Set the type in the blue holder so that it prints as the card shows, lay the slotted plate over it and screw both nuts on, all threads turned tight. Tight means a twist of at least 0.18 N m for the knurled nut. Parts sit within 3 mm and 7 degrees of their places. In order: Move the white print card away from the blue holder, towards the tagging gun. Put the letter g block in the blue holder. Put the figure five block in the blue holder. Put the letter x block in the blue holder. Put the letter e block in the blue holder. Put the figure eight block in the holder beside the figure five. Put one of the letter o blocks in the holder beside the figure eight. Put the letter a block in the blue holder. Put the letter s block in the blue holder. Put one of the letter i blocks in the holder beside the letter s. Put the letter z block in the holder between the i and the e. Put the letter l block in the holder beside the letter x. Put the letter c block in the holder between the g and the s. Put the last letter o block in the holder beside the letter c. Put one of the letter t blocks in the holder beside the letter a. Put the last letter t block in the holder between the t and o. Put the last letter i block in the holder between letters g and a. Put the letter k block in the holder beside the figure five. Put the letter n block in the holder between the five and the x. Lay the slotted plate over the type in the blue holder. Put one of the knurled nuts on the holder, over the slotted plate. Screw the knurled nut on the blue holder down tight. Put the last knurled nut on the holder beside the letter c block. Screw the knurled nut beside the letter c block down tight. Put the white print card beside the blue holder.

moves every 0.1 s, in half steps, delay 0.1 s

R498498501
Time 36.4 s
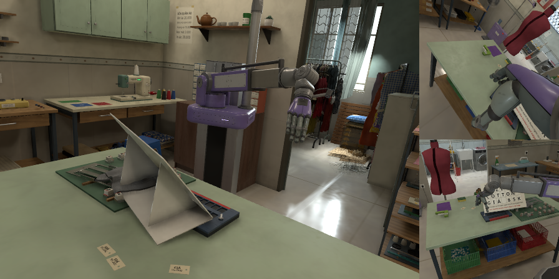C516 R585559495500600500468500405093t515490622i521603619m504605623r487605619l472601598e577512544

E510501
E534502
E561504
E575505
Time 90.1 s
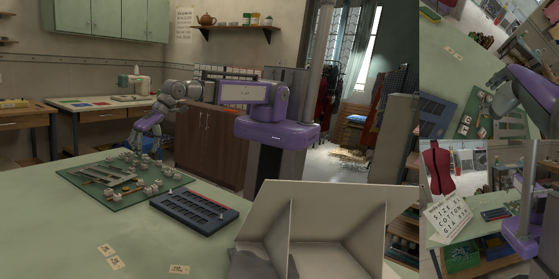C516 R453579482501600500425501434040t515520622i521575623m504575623r487575620l472577607e491529519

hold
hold
R500500500
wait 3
Ri500502500
Rt500493501i499509500m500492497r500495499l500499500
Rt500483502i497519499m500479489r501479491l502487500
Rt500475500i495524496m501467473r502468479l506469491
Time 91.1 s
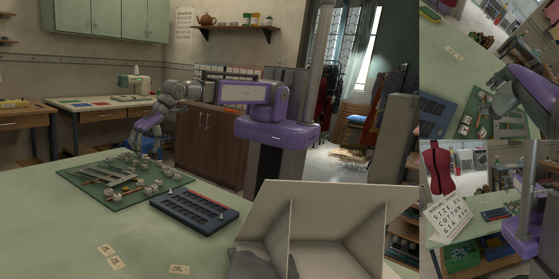C516 R453579482501600500425501434044t515516623i520580623m504570621r488572619l473576607e491530519

Ri496519495m502474472r503465466l508462475
Rt500486498m501485481r503477468l506471468
Rm501494489r502489480l504486476
Rm500497493l502497487
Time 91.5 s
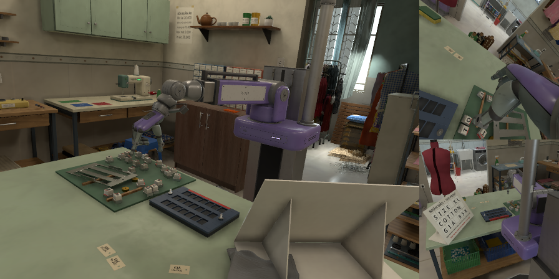C516 R453579482501600500425501434063t515493622i516603619m506539593r491533583l480535581e491530519

Rr500499497l502499494
R495498511500498500500t500504500i500497501m500499498l502499495
R488498531502494496500t500508500i499494502
R477500556503490490500t500510500i499491502
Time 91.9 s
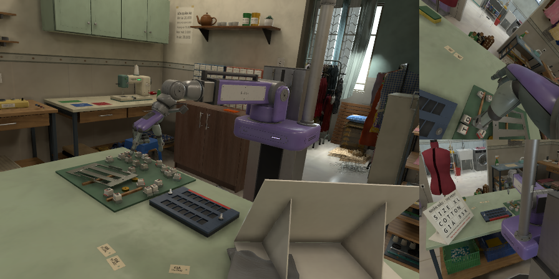C516 R453579483501600501425501434061t515493622i516602619m506537587r491531578l481533572e490529520

R467500581505488486500t500511500i500490502
R460498598508484484500t500511500i500491502
R457498611511482482500t500511500i500495501
R453500616513480481500t500509500i500495501
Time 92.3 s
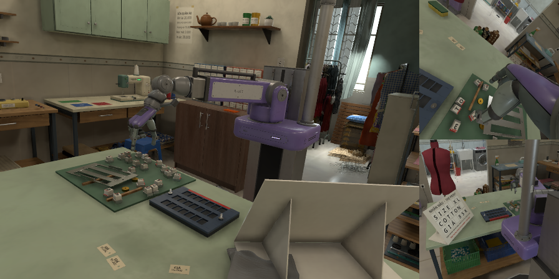C516 R446579501510599505433511427042t515506622i515590622m506536587r491531578l482532571e481528531

R453500618513480481500t500507500i500493501
R453506618514480482500t500505500i500490501
R453518616515480484500t500504500i500489500
R455534612515482484500t500504500i500490500
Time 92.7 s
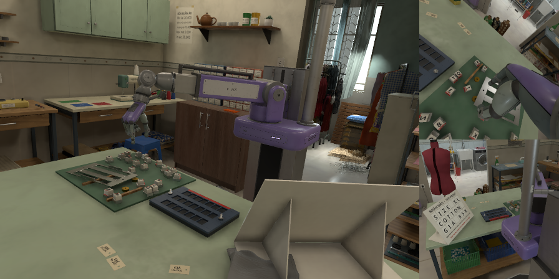C516 R437580525521596516446525420029t515515622i515581623m506536587r491531578l482532571e464526548

R458550605515482484500t500505500i500492500
R466566589513484488500t500506500i500497500
R474574566511488492500t500506500i500497500
R485572543508494494500t501504499i501489499m500500499r500500498l501500499
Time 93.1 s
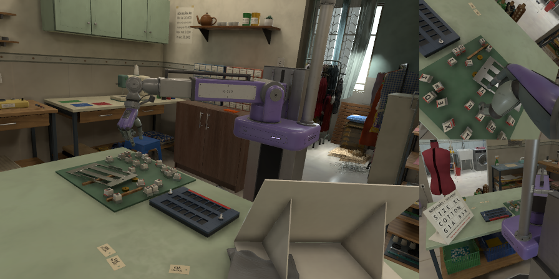C516 R429592546528592528459537417018t515521622i515572623m506536587r491531578l482532571e449533561

R491556521t500499500i500499500m501500500r500500499l501500500
R497536510503498500500t499501500m500500501
Rt499501500m500500501
Rt500502500
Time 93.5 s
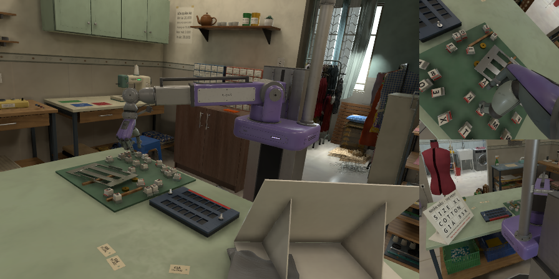C516 R427602550529590531462541417015t515523622i516570623m506536587r491532578l482532570e444544564

hold
hold
R500500500
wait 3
R500482493500506503500
R500464483501512504500
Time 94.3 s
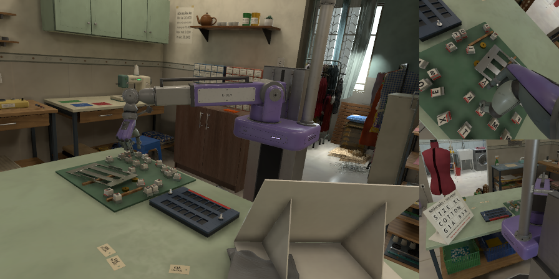C516 R427603550529590531462541417014t515525622i515571623m506536587r491531578l482532570e444544564

R498458460505526511500
R494464438510542517500
R493476419515554521500
R493492411517558520500
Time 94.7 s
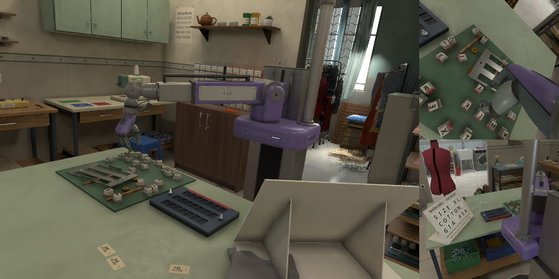C516 R426596542528591529445540427014t515525622i515571623m506536587r491531578l482532570e449537556

R493510416519554519500
R493522429516546515500
R495530452511532509500
R497530472506518505500
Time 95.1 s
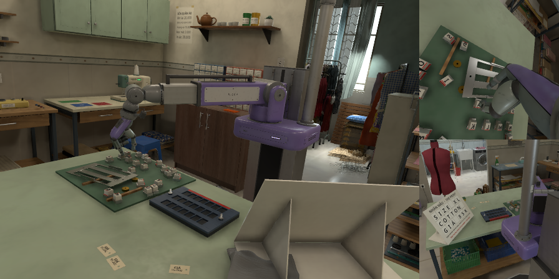C516 R425597526528591530418539459014t515525622i516571623m506536587r491531578l482532570e455538535

R499518491
R502506499
hold
hold
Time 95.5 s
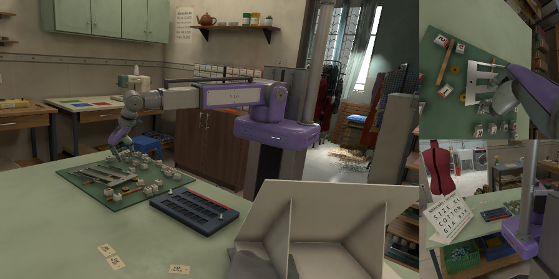C516 R424601522528591531414538467014t515525622i516571623m506536587r491531578l482532570e455542530

hold
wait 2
R496476505501510502500
R488454511504522502500
R476446522508542504500
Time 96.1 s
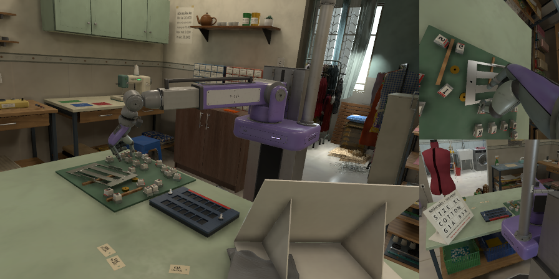C516 R424599522529591530413538469014t515525622i516571623m506536587r491531578l482532570e455541530

R467454533511560505500
R461470541514572505500
R455484543515578504500
R453492544517582500500
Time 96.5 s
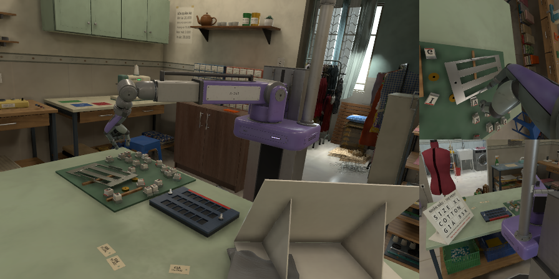C516 R418590528537590523407536507014t515525622i516571623m506536587r491531578l482532570e448534529

R454498546517582500500
R457510543516576498500
R464520539514566495500
R472530530511550495500
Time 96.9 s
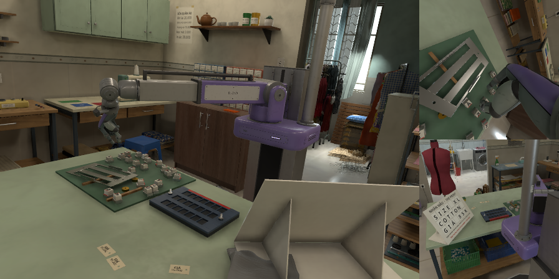C516 R409590537546588509427532560014t515525622i516571623m506536587r491531578l482532570e431535528

R483534517508532497500
R493522507
R500506503500504500500
hold
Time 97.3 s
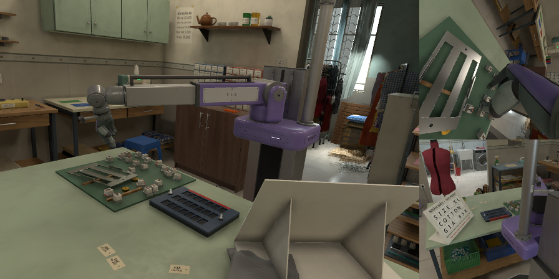C516 R405596540550587501446530578014t515525622i516571623m506536587r491531578l482532570e421541529

R501498502
hold
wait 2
R501476504501496504500
R498454514501490512500
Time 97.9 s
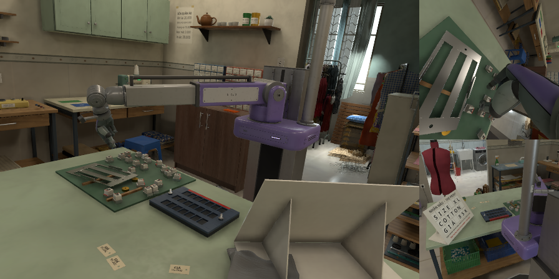C516 R405596541550587500446530578014t515525622i516571623m506536587r491531578l482532570e421541530

R495438534498478528500
R490438554496466545500
R489452570491458556500
R486472577487454561500
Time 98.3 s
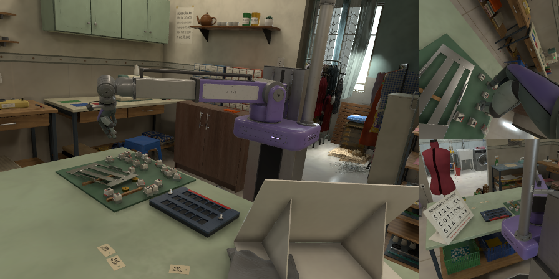C516 R402586547532595505431520569014t515525622i516571623m506536587r491531578l482532570e432532536

R484486581481452563500
R484498581476452562500
R486510577472454557500
R488520568472460550500
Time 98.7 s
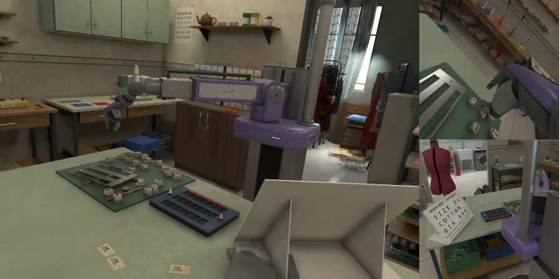C516 R397583563490599497409493541014t515525622i516571623m506536587r491531578l482532570e453534561

R490528551479474535500
R493532535485486523500
R497522517
R500510507498498504500
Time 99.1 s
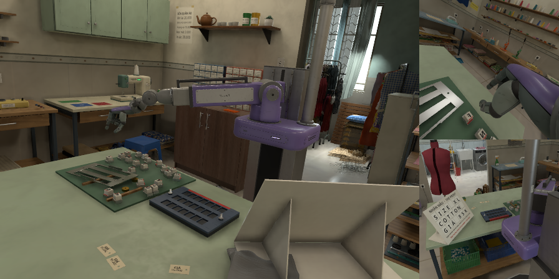C516 R394587572468592477407473524014t515525622i516571623m506536587r491531578l482532570e462547582

hold
hold
hold
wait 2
R506498478502502499500
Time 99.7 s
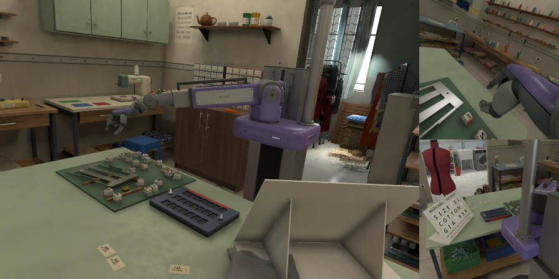C516 R394589573467591476407472523014t515525622i516571623m506536587r491531578l482532570e462548583

R515498452504506495500
R525498422506510491500
R530498402506512488500
R534498384508514487500
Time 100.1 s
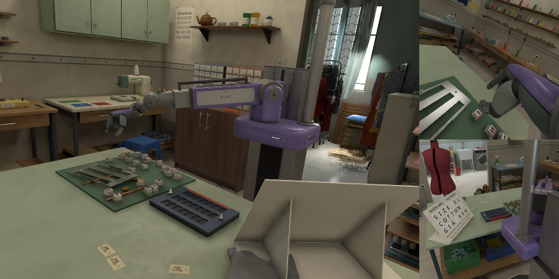C516 R398589562470593480407475527014t515525622i516571623m506536587r491531578l482532570e464547574

R537498377509516486500
R539498373508516484500
R538496371507516483500
R538498371507516483500
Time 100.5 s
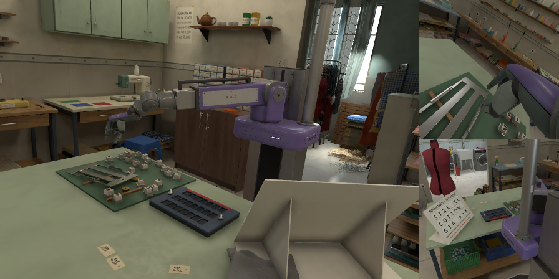C516 R405589537477597489408483536014t515525622i516571623m506536587r491531578l482532570e467544548

R539500373507514483500
R538506376506514481500
R537516377506514481500
R535536381504514482500
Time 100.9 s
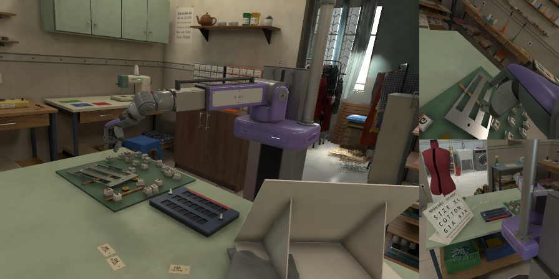C516 R414590511488599496412491546014t515525622i516571623m506536587r491531578l482532570e467541521

R533554389503514483500
R525568412502510486500
R518576440502506489500
R509568469501504494500
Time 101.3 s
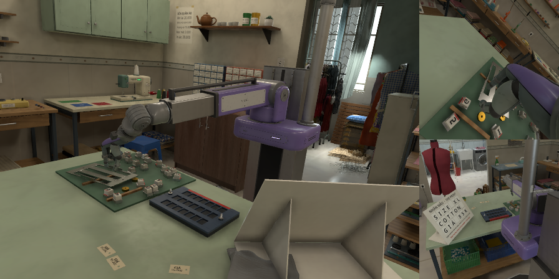C516 R420602490498600500416498553014t515525622i516571623m506536587r491531578l482532570e466547496

R505550489
R502526499
hold
hold
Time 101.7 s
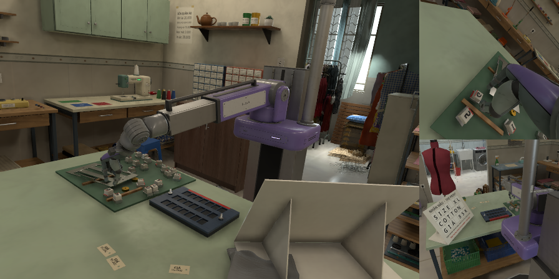C516 R421611487499600501416499555014t515525622i516571623m506536587r491531578l482532570e465557491

hold
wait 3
R494512499
R492528496
R493536497
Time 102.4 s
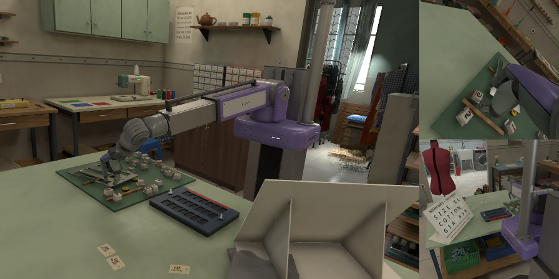C516 R421612487500600500416499554014t515525622i516571623m506536587r491531578l482532570e465557491

R497536500
R501528502
R501520502
R501510502
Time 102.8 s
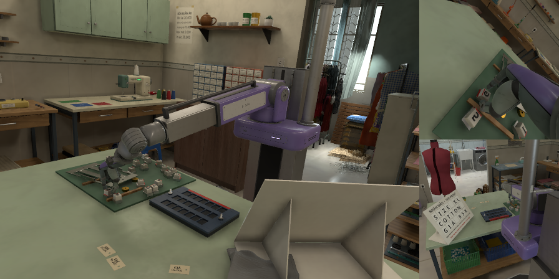C516 R420619486500600500416499555014t515525622i516571623m506536587r491531578l482532570e464564491

hold
hold
Rt500503500i500493499
Rt500505500i500492499
hold
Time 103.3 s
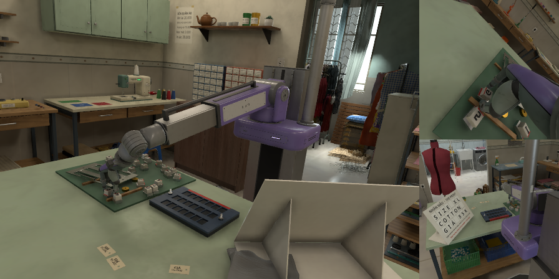C516 R420621486500600500416499554013t515525622i515569623m506536587r491531578l482532570e464565491

Rt500504500i500498500
Rt500504500
Rt500502499i500501500m500500499
Rt500504498i500497499m500499496r500499496l501500497
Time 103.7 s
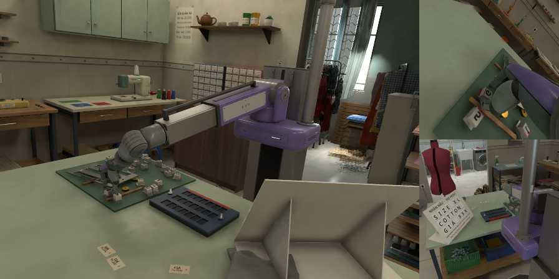C516 R420621486500600500416499554005t515530622i515564623m506536587r491531578l482532570e464565491

Rm500498496l502499496
R501490502t500506499i501494499m500498496r500499496
R501474502m500498496r500499496l502499496
R501456502m500498496r500499496
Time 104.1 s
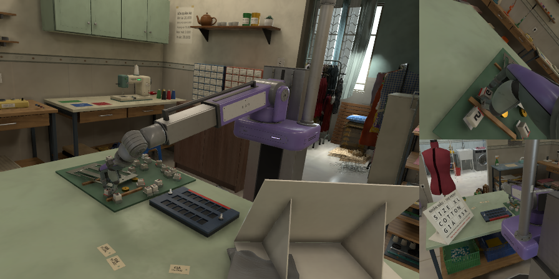C516 R420620486500600500416499554003t515531621i515564622m506535583r491531575l483531567e464565491

R501440502m500499496r500499496l501500497
R500446503m500499496r500499496
R500470503l501501498
Rm500500497r500500497
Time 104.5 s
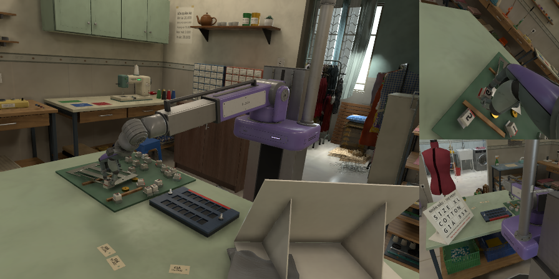C516 R420610486500600500416499554002t515532622i516564622m506533578r492529571l483531563e464556491

hold
hold
R508476501499492498500
R517454503499480498500
R533444508500460500500
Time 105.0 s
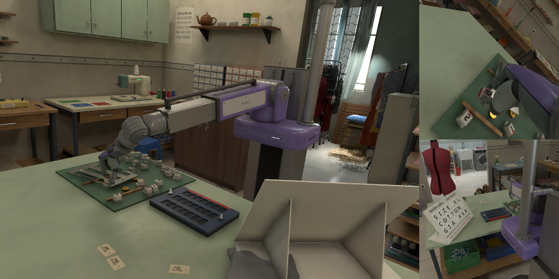C516 R420608486500600500415500553002t515532622i516564622m506533576r492529569l483531561e464554491

R548448512500440500500
R559462514500428500500
R565474515498420501500
R567488513497418500500
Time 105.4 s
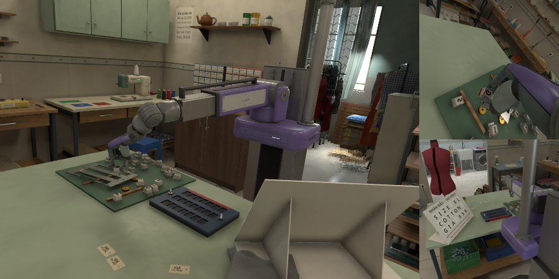C516 R429598488500600501401500517002t515532622i516564622m506533576r492529569l483531561e476545503

R568494515497416500500
R566498516499418498500
R565498515500418500500
R565498515497418500500
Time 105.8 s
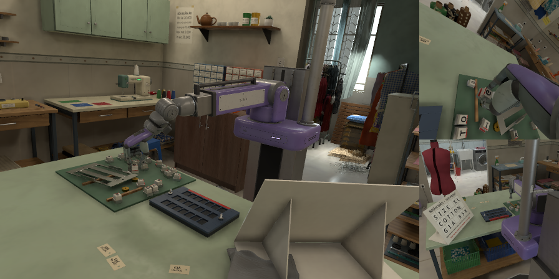C516 R443597491500600501409500459002t515532622i516564622m506533576r492529569l483531561e487544521

R567500513497416500500t502505499r500500498
R567500513499418498500
R565500515499416498500
R565498515499416496500
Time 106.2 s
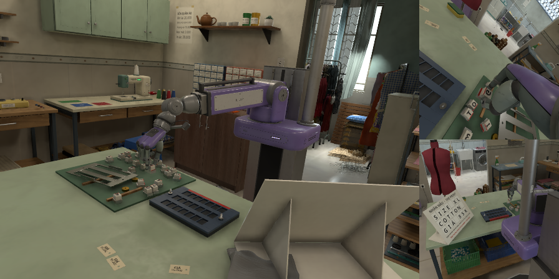C516 R457597493499600501447500415002t516531622i516564622m506533576r492529569l483531561e490543532

R567498513499416496500
R565500512500416497500
R565500512500416497500
R565500512499418496500
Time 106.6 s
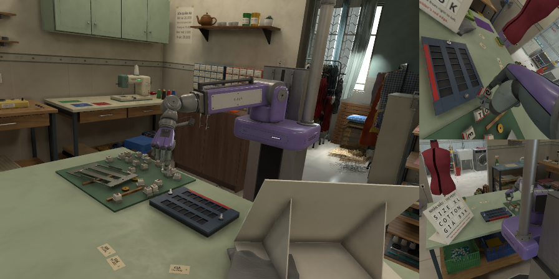C516 R471597496498600500504501400002t516531622i516564622m506533576r492529569l483531561e488543536

R567500513499418496500
R561510513500422497500
R551520512500432497500
R539530509502450496500
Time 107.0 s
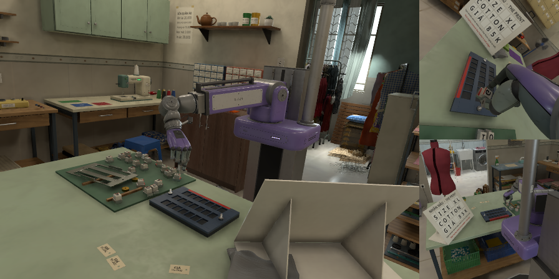C516 R484597498499600499558500418002t516531622i516564622m506533576r492529569l483531561e487544533

R524532505502470496500t499505498
R511522502502486499500
hold
R501500502
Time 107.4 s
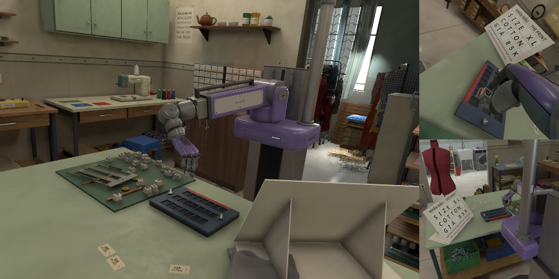C516 R490603500500600500576500436002t515532622i516564622m506533576r492529569l483531561e487549529

hold
hold
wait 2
R496510495
R494522492
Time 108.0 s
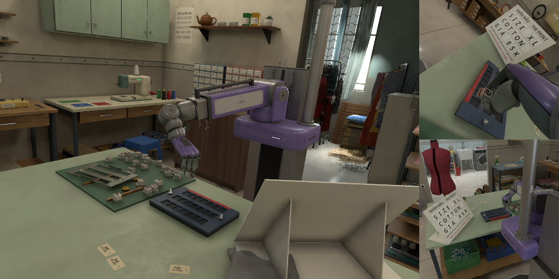C516 R490603500500600500577500436002t515532622i516564622m506533576r492529569l483531561e487549529

R494536492
R498546497
R499544498
R498532501
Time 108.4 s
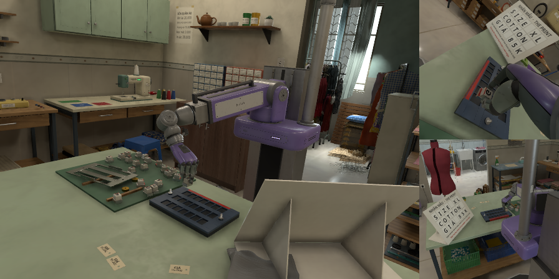C516 R489611498500600500577500436002t515532622i516564622m506533576r492529568l483531561e485555527

R498516501
hold
hold
R501498502
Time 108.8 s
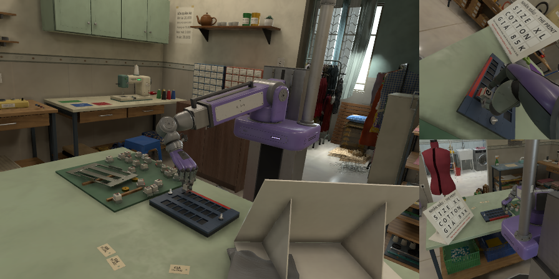C516 R489615498500600500577500436002t515532622i516564622m506533576r492529568l483531561e485559527

Rt501505499
hold
hold
R501504502
R501510502500498500500
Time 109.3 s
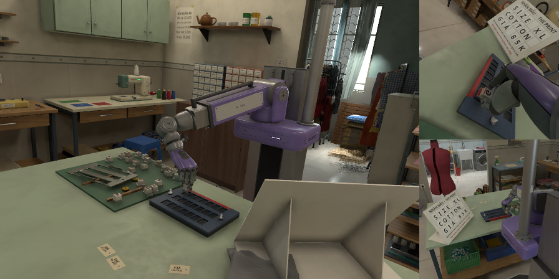C516 R489615498500600500577500436002t515531622i516564622m506533576r492529568l483531561e485559527

R501510502
R498508501
R498506501
R500506500
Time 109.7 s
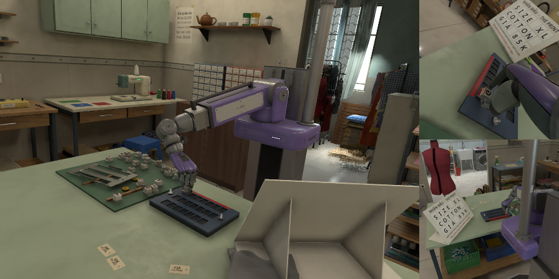C516 R489618498500600500577500436002t515531622i516564622m506533576r492529568l483531561e485560527

R501506502
R501506502
R501504502
R501502502
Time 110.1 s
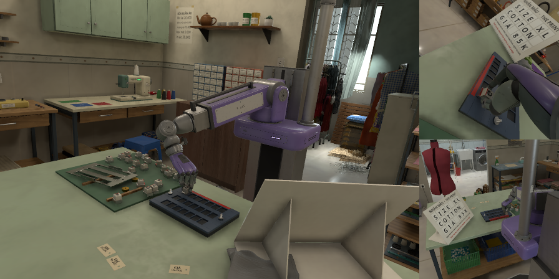C516 R489619498500600500577500436002t515531622i516564622m506533576r492529568l483531561e485561527

hold
hold
Rt501503499i500497499r500500499
Rt500499500i500499500r500500501l501500500
Ri500501500r499500500l499500500
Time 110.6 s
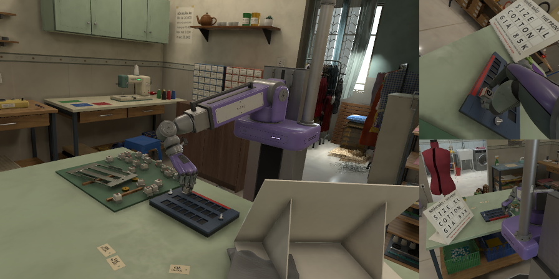C516 R489619498500600500577500436002t515531622i516564622m506533576r492529569l483531561e485562527

Rr500500499l499500500
Rt500499500i500501500r500500499l501500500
Ri500502500l501500500
Rt500496500i500504500
Ri500503500
